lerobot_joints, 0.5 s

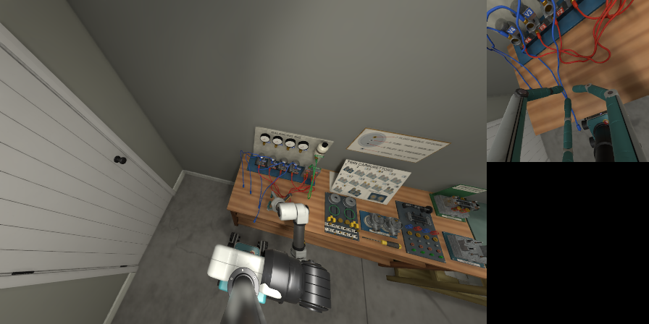R joints -4 11 -7 140 -164 106 -12, 399 -86 151, 44 16 -88, -76 -46 -46, 23, tips 0 -18 199, 16 9 200, -15 9 199. Torso joints 534. Base. Camera 37 11 1183, 49 13 -86, 25 -97 0
{"j1.pos": -4.2, "j2.pos": 10.9, "j3.pos": -6.8, "j4.pos": 140.2, "j5.pos": -164.4, "j6.pos": 105.9, "j7.pos": -11.6, "grip.pos": 13, "thumb_x.pos": 0.0, "thumb_y.pos": -17.7, "thumb_z.pos": 199.3, "index_x.pos": 15.7, "index_y.pos": 8.8, "index_z.pos": 199.6, "middle_x.pos": -15.1, "middle_y.pos": 8.8, "middle_z.pos": 199.1, "t1.pos": 534.3, "forward.pos": 0.0, "left.pos": 0.0, "turn_left.pos": 0.0}

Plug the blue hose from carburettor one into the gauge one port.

{"j1.pos": 18.5, "j2.pos": 23.4, "j3.pos": -41.4, "j4.pos": 127.0, "j5.pos": -145.9, "j6.pos": 117.5, "j7.pos": 33.5, "grip.pos": 13, "thumb_x.pos": 0.0, "thumb_y.pos": -18.2, "thumb_z.pos": 200.0, "index_x.pos": 15.7, "index_y.pos": 9.4, "index_z.pos": 199.6, "middle_x.pos": -15.0, "middle_y.pos": 8.8, "middle_z.pos": 199.2, "t1.pos": 534.5, "forward.pos": 0.1, "left.pos": 0.0, "turn_left.pos": 0.0}
